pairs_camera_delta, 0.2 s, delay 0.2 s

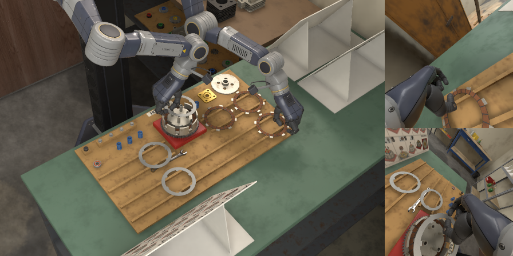R -80 -54 1585, -3 64 77, -80 45 -40, 1, tips 17 34 107, 19 56 107, 7 44 66, -10 41 59, -22 41 53. L 314 5 1662, 1 69 73, -61 -57 55, 14, tips 17 -27 106, 17 -67 108, 6 -43 74, -10 -40 66, -21 -39 60. Base. Camera 1303, 3 -65 -76

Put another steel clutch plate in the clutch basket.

R: position x=-2 y=+27 z=+30 rotation rx=+4.5 ry=+4.5 rz=-2.1 grip=-1 thumb thumb_x=+0 thumb_y=+3 thumb_z=-2 index index_x=+0 index_y=-2 index_z=+0 middle middle_x=+0 middle_y=+0 middle_z=+0 ring ring_x=+0 ring_y=-1 ring_z=+1 little little_x=+0 little_y=-1 little_z=+1 | L: position x=+0 y=+0 z=-1 rotation rx=+0.0 ry=+0.1 rz=+0.0 thumb thumb_x=+0 thumb_y=+0 thumb_z=+0 index index_x=+0 index_y=+0 index_z=+0 middle middle_x=+0 middle_y=+0 middle_z=+0 ring ring_x=+0 ring_y=+0 ring_z=-1 little little_x=+0 little_y=+0 little_z=+0 | base forward=+0 left=+0 turn_left=+0.0
